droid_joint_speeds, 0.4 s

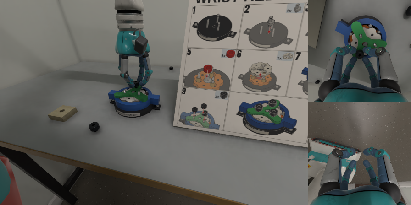R joints -12 50 -100 74 -41 -32 -23, -155 -412 451, -1 0 -100, -89 45 1, 30, tips 0 -22 123, 21 0 123, 0 22 123, -21 0 123. L joints 66 70 -67 125 -95 85 -102, 374 269 889, 0 0 -100, -99 -16 0, 25, tips 0 20 123, 19 0 123, 0 -19 123, -19 0 123. Torso joints 414. Base. Head 34 34. Camera 149 50 1024, 68 47 -57, 56 -83 0

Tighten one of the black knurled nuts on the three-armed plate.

[0.00, 0.03, -0.01, 0.07, 0.02, -0.03, -0.02, 0.76, 0.000, 0.000, 0.000, 0.000, 0.000, 0.000, 0.000, 0.000, 0.000, 0.000, 0.000, 0.000, 0.02, 0.03, 0.02, 0.02, 0.03, 0.00, 2.19, 0.79, 0.000, 0.000, 0.000, 0.003, 0.000, 0.000, 0.000, 0.000, 0.000, 0.000, 0.000, 0.000, -0.011, 0.000, 0.000, 0.000, 0.00, 0.00]
